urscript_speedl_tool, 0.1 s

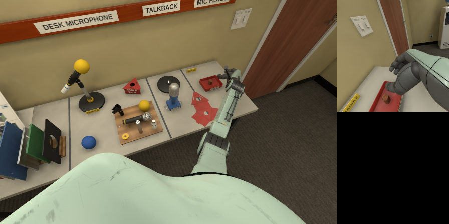R 347 670 750, -35 59 73, 90 0 43, 38, tips 20 27 148, 31 84 150, 8 85 150, -13 48 80. Base. Head 46 55. Camera 776, 0 82 57, 100 0 0

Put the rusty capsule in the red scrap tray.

speedl(in_tool([-0.005, 0.006, -0.002, -0.03, 0.05, 0.02]), a=5)
rq_move(171)
set_thumb([0.000, 0.000, 0.000])
set_index([0.000, 0.000, 0.000])
set_middle([0.000, 0.000, 0.000])
set_ring([0.000, 0.000, 0.000])
set_base([0.000, 0.000, 0.00])
set_head([0.00, 0.00])
